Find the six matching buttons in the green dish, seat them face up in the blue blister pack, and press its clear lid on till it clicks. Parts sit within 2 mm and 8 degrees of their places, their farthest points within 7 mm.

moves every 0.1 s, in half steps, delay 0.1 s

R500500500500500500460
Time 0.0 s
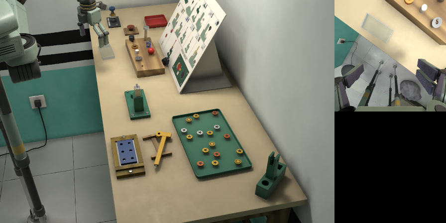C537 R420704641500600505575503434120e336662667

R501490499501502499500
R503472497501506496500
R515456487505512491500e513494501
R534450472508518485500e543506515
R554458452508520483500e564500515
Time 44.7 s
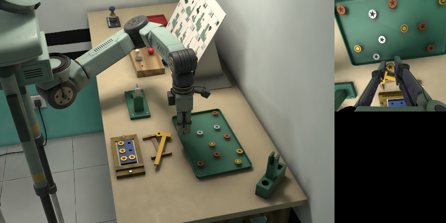C537 R506718514501600500511500401020e472673596

R401500464499494501500
R401500464499492501500e499486489
R402500462500492503500
R408502465500494503500
R414506467499494501500e516502474
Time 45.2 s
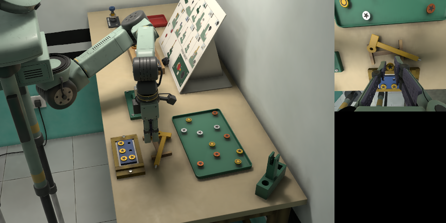C537 R477718503501600501518501402020e471666592

R429512474499494501500e526522475
R458522484e520522483
R483520492
R494512497
hold
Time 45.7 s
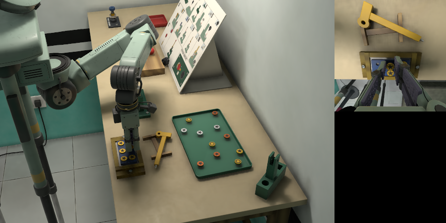C537 R467721499500600500521500402020e474669588

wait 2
R500502500
R500506500
R501510499499502501500
R501510499
R500510500500500500500
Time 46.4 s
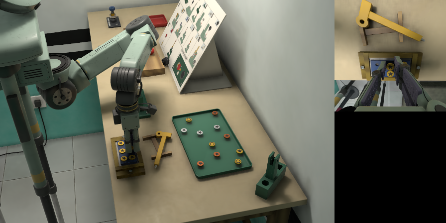C537 R467723499500600500520500402020e475670589

R500508500
R500506500
R500504500
hold
hold
R500500500
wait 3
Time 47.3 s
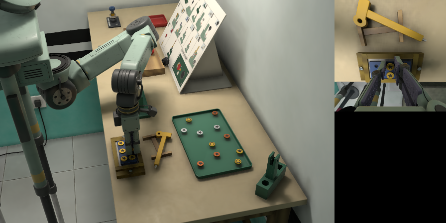C537 R467724499500600500520500402020e475671589

R500500500500500500510
R500500500500500500505
hold
hold
R503496500
R506482500
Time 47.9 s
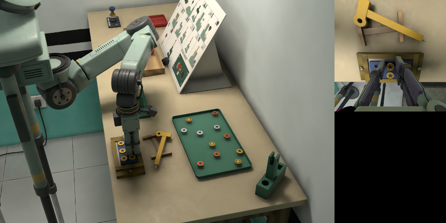C537 R467724499500600500520500402025e475670589

R521474500
R558480502
R591492501500500500503
R605500501
R608500501e515520487
